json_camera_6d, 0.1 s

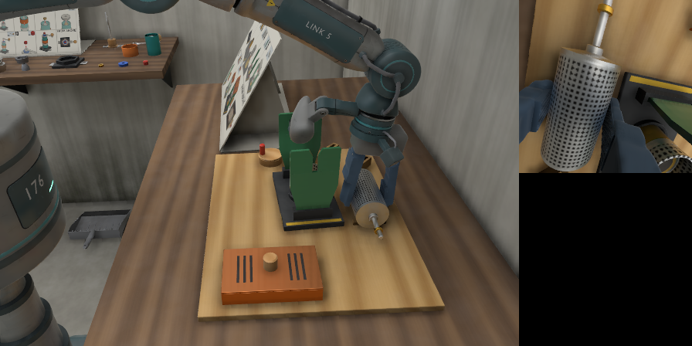R 168 44 793, -14 83 54, -99 -10 -11, 59. Base. Camera 1362, -4 -83 -55
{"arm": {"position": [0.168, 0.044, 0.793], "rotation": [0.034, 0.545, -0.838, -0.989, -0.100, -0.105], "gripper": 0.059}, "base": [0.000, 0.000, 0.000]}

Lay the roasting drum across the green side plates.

{"arm": {"position": [0.167, 0.044, 0.794], "rotation": [0.034, 0.545, -0.838, -0.990, -0.099, -0.104], "gripper": 0.046}, "base": [0.000, 0.000, 0.000]}
